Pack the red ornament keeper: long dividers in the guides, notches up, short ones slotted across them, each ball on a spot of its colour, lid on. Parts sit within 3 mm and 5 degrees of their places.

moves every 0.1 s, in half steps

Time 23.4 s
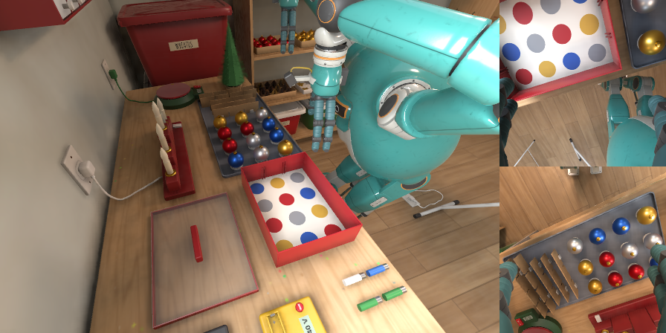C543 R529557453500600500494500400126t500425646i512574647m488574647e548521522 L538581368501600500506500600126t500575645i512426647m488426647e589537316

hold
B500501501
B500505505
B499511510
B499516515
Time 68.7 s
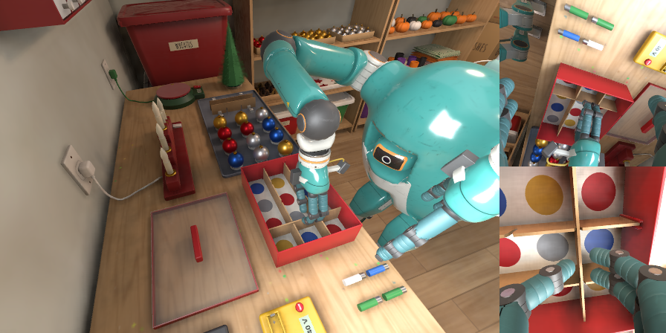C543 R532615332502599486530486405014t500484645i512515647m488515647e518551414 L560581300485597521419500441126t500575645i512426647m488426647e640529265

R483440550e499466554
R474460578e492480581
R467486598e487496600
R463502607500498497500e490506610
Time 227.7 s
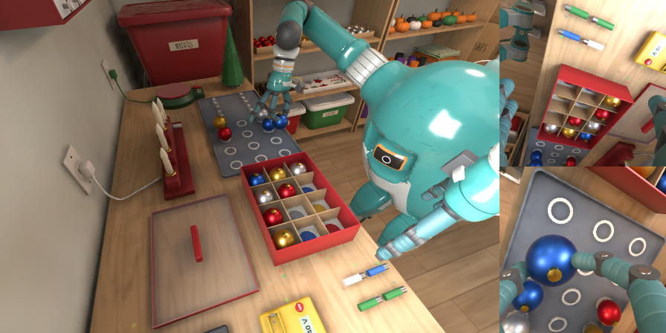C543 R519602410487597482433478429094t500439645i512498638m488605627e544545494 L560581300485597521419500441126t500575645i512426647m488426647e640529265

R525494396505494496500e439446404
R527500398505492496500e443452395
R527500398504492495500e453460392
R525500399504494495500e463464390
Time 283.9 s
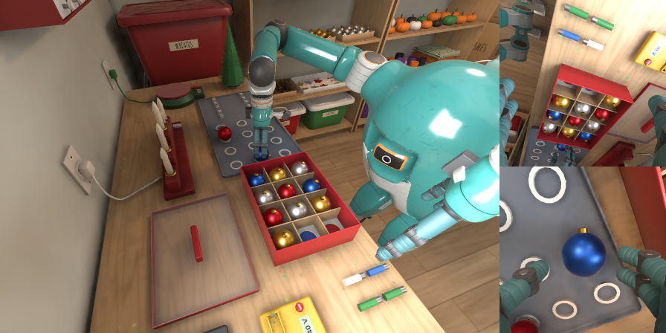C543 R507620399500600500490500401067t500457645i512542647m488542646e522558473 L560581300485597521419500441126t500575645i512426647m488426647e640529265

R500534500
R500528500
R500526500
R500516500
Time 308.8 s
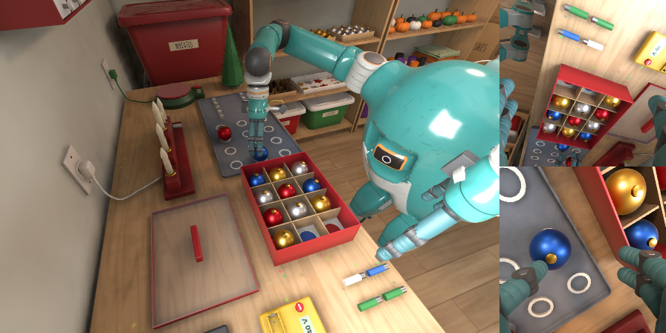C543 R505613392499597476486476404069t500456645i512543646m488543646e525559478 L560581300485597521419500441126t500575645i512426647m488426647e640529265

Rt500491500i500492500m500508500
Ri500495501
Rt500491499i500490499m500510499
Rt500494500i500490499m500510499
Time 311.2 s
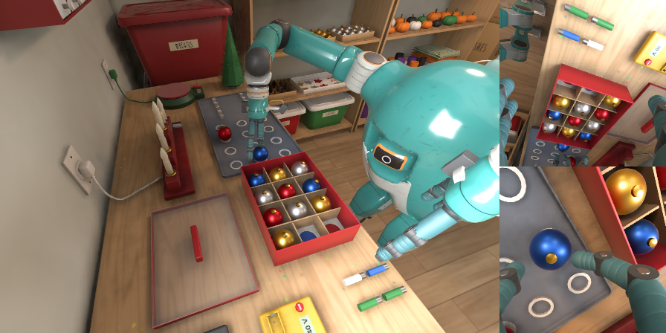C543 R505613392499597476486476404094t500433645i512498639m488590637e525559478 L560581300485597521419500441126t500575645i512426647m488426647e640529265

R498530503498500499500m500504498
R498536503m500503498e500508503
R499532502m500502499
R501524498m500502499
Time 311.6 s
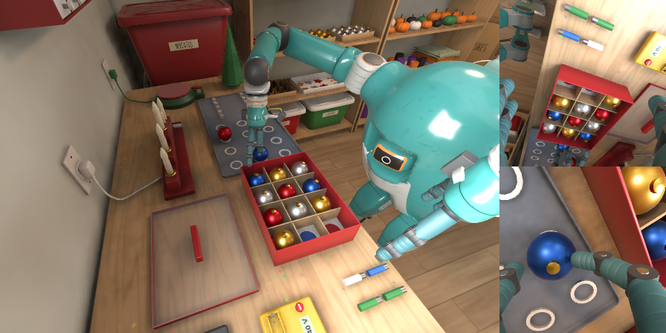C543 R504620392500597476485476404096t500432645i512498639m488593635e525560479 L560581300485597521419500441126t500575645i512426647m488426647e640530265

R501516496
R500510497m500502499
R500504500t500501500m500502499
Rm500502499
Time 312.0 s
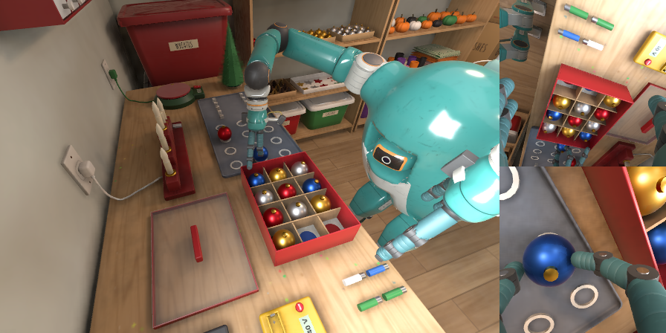C543 R504622392500597476485476404097t500433645i512498639m488596633e524561479 L560581300485597521419500441126t500575645i512426647m488426647e640530265

Rm500502499
Rt500505500i500497497m500503498
Ri500496497
Rm500503498
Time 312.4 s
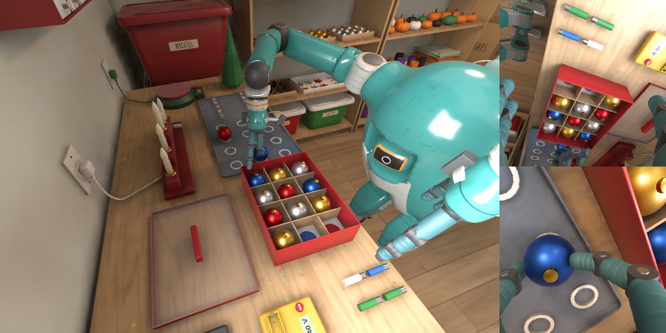C543 R504622392500597476485476404095t500436645i512496638m488599632e524561479 L560581300485597521419500441126t500575645i512426647m488426647e640530265

Rt500504500i500495496
Rt500504501i500494496m500503498
Rt500505501m500503497
Rt500505502m500502498
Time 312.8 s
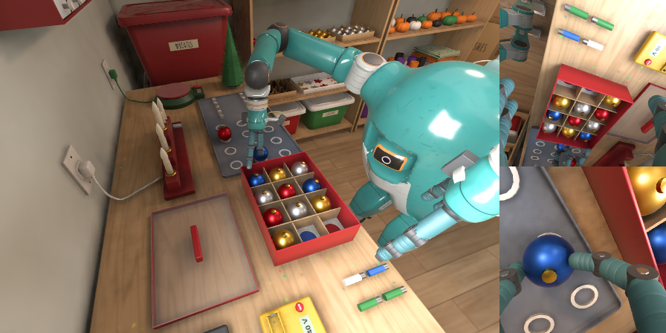C543 R504622392500597476485476404096t500436645i512496637m488603629e524561479 L560581300485597521419500441126t500575645i512426647m488426647e640530265

Ri500494496
Rt500504502
hold
hold
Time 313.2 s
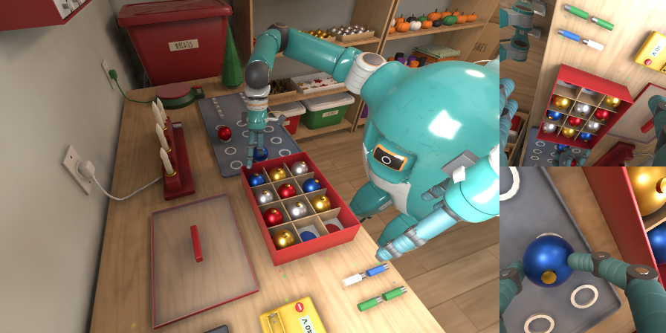C543 R504622392500597476485476404097t500435646i512495636m488603628e524561479 L560581300485597521419500441126t500575645i512426647m488426647e640530265

R500492500
R500480500
R500466500
R501454498
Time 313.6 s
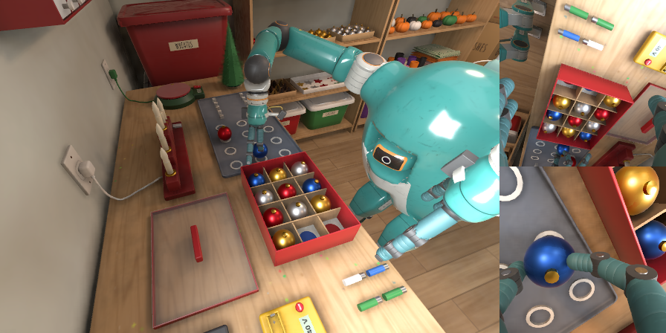C543 R504617392500597476485476404096t500435646i512494636m488603628e525560479 L560581300485597521419500441126t500575645i512426647m488426647e640530265

R503434492
R505422486501502498500
R507440480501512498500e497470480
R508468476500522497500
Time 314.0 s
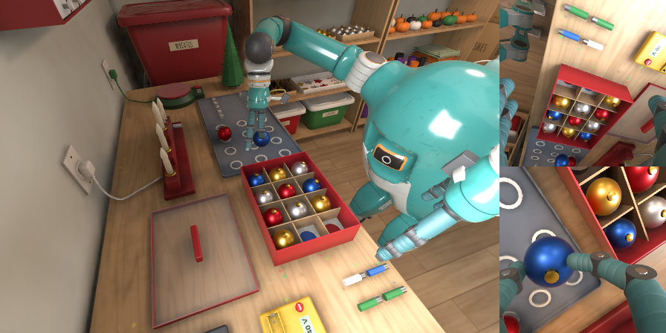C543 R506603389499597476480476405096t500435646i512494636m488603628e524555476 L560580300485597521419500441126t500575645i512426647m488426647e640529265

R510486473500530497500
R510494473500536497500
R512494467500536497500
R515498464500536497500
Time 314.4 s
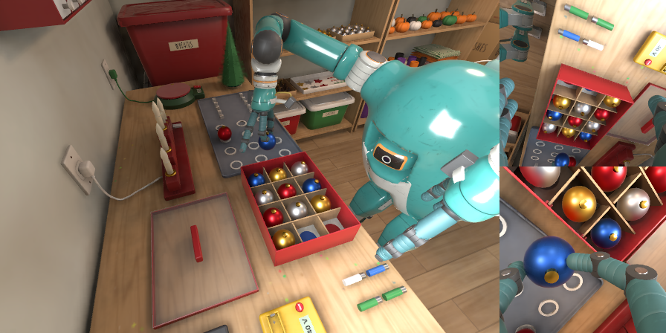C543 R508602382495597477456477413096t500435646i512494636m488603628e523552471 L560581300485597521419500441126t500575645i512426647m488426647e640529265

R514500461500536497500
R514500461500538497500
R514500461500538497500
R514498461498538499500e493482460
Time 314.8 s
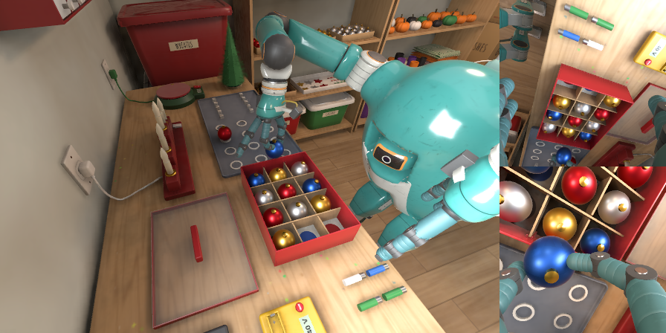C543 R511602374491597479433478429096t500435646i512494636m488603628e520550462 L560581300485597521419500441126t500575645i512426647m488426647e640529265

R514500461500538497500e494480458
R514500461500536497500
R516500459500536497500
R516500459500536497500
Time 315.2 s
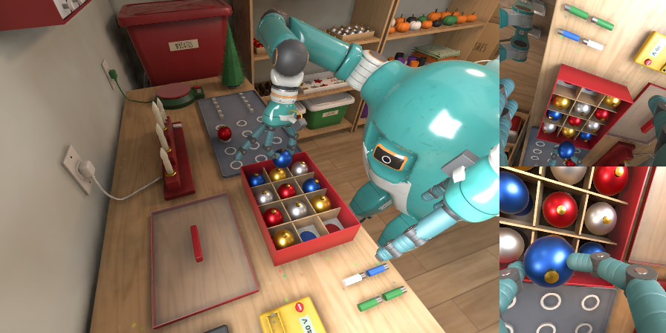C543 R514602366487598482416480450096t500435646i512494636m488603628e518547452 L560581300485597521419500441126t500575645i512426647m488426647e640529265

R514498461500536497500
R514500461500538497500
R514500461501538496500
R514500461502536497500e505482446
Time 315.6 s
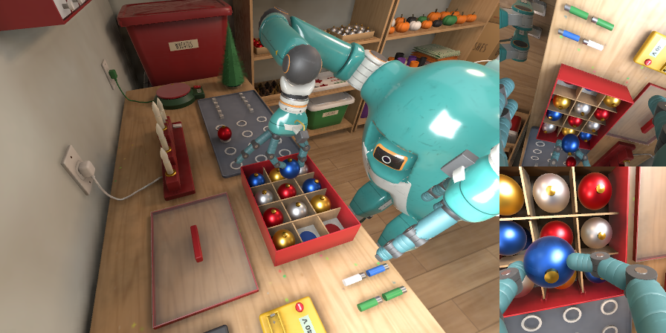C543 R517602358485598486406482472096t500435646i512494636m488603628e518544441 L560581300485597521419500441126t500575645i512426647m488426647e640529265

R514500461502536497500
R514498461502536497500
R514498461501538496500
R514500461501538496500
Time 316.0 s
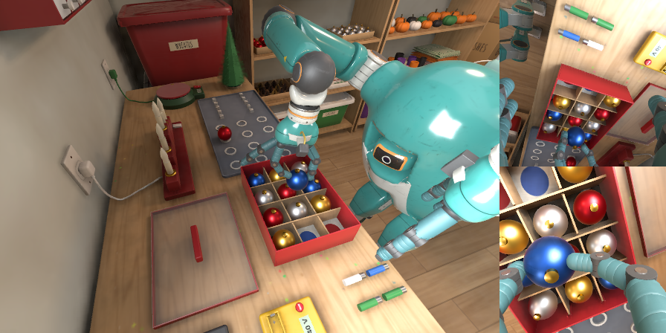C543 R520602349485599493401485503096t500435646i512494636m488603628e519541429 L560581300485597521419500441126t500575645i512426647m488426647e640529265

R514502461502536497500
R514500461502536497500
R516500459501536496500
R514500461501536496500e520490447
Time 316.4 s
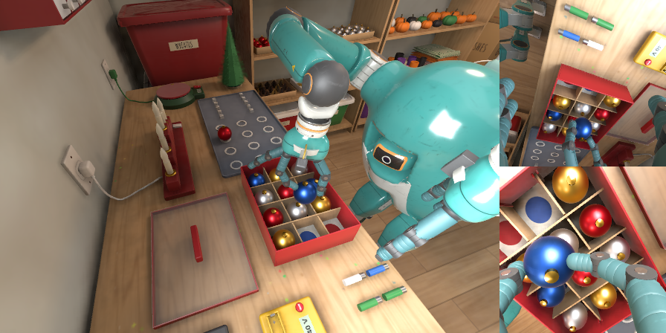C543 R524602341487599499405488529096t500435646i512494636m488603628e522541417 L560581300485597521419500441126t500575645i512426647m488426647e640529265

R514500461502536497500
R514498461502538497500
R511502466501536496500
R509504472501534496500
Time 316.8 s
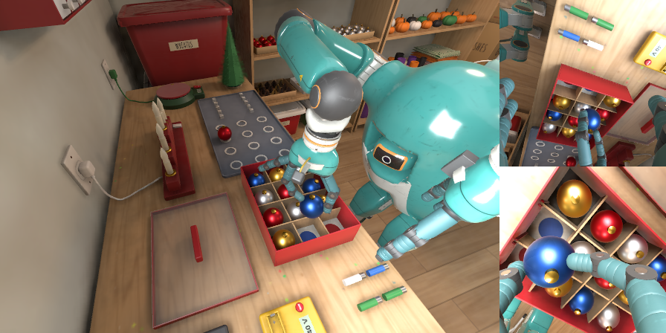C543 R526602333490599503416490553096t500435646i512494636m488603628e526540407 L560581300485597521419500441126t500575645i512426647m488426647e640529265

R507512480501522498500
R505518486
R503514492
hold
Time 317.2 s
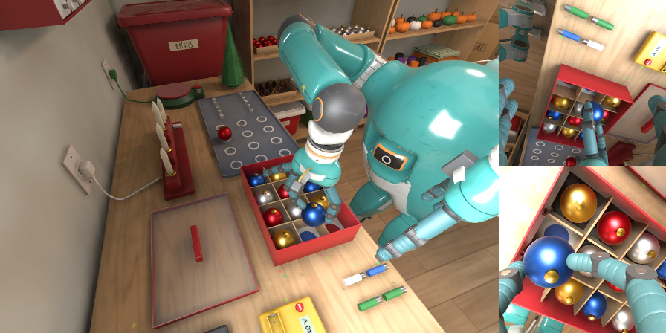C543 R527605330491599505420490559096t500435646i512494636m488603628e527541402 L560581300485597521419500441126t500575645i512426647m488426647e640529265

hold
hold
R499516502498502499500
R498534503496504499500
R496546505
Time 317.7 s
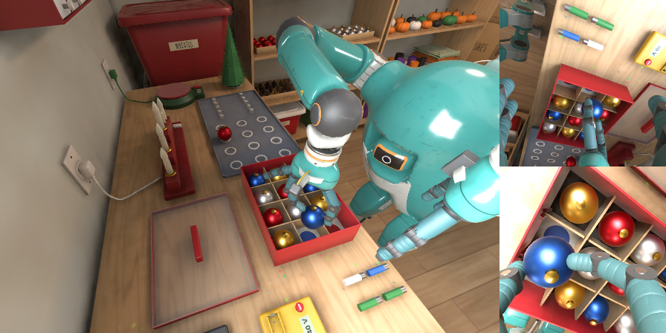C543 R527608331491600504420491560096t500435646i512494636m488603628e526543403 L560581300485597521419500441126t500575645i512426647m488426647e640529265

R498548503497502500500
R499550502e493516500
R500546500
R501534498
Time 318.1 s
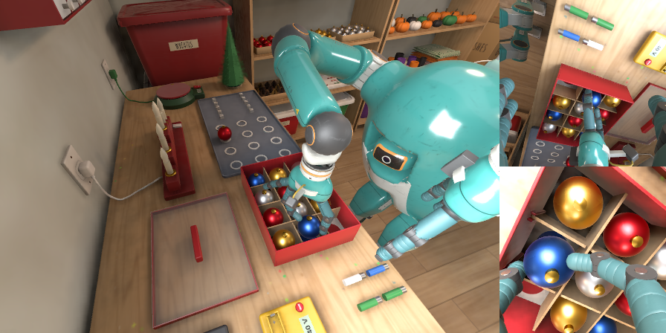C543 R527618331491600502421491561096t500435646i512494636m488603628e524547403 L560581300485597521419500441126t500575645i512426647m488426647e640529265

R500524500
R500516500
R500514500
R500510500
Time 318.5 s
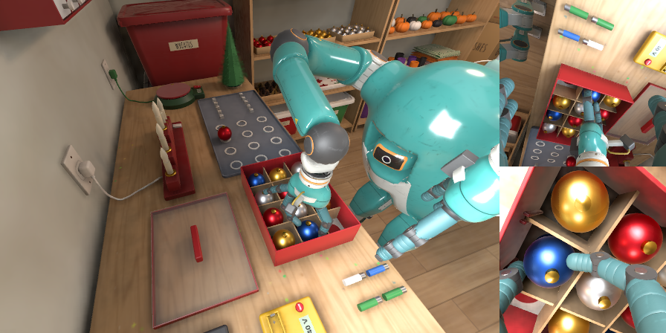C543 R527623331491600502421491561096t500435646i512494636m488603628e524549403 L560581300485597521419500441126t500575645i512426647m488426647e640529265

hold
hold
Rt500500499i500499499
hold
hold
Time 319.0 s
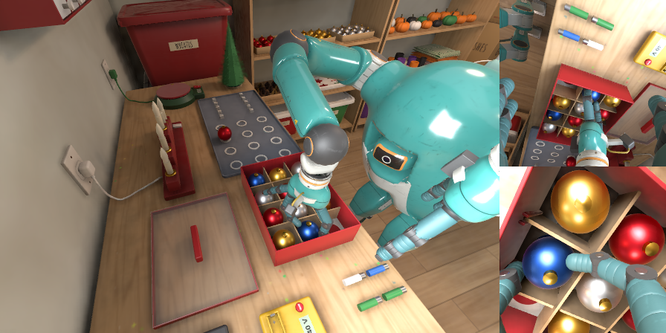C543 R527623331491600502421492561097t500434645i512494635m488603628e524549403 L560581300485597521419500441126t500575645i512426647m488426647e640529265

Rt500501501i500502501
hold
hold
Ri500502501
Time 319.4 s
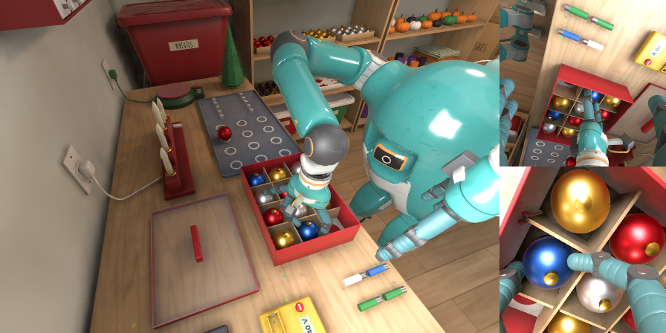C543 R527623331491600502421492561097t500434646i512495635m488603628e524549403 L560581300485597521419500441126t500575645i512426647m488426647e640529265

hold
hold
Ri500501501
Rt500499500i500500501
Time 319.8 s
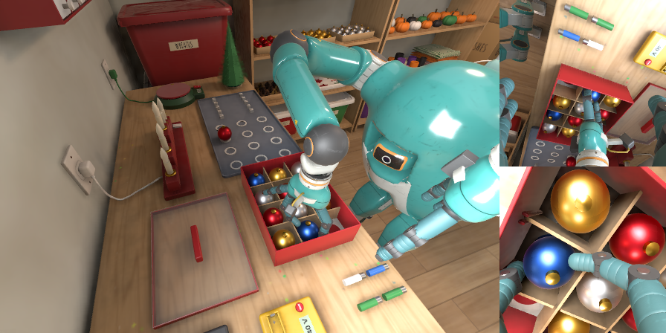C543 R527623331491600502421491561098t500435646i512496636m488603628e524549403 L560581300485597521419500441126t500575645i512426647m488426647e640529265

Ri500499500
hold
Rt500499500i500500501
hold
